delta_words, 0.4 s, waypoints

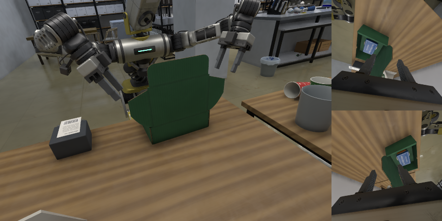R -166 218 499, 47 88 5, -12 0 99, 60. L 206 217 650, -38 88 -29, 60 0 -80, 60. Base. Camera 448, -4 51 86, 100 8 0

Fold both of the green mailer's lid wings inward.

R right 31 down 58 away 1 L left 22 down 57 near 22 tipaway 0
